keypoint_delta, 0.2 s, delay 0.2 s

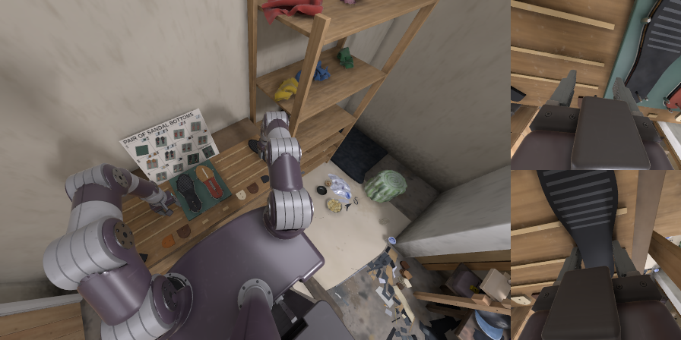R 67 878 635, 0 100 0, 82 0 57, 59. L -415 837 267, 0 100 0, 82 0 57, 70. Base. Camera 910, 1 86 51, 100 -1 0

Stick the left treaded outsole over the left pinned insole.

R477477484507501505491501494 L500500500 B500500500
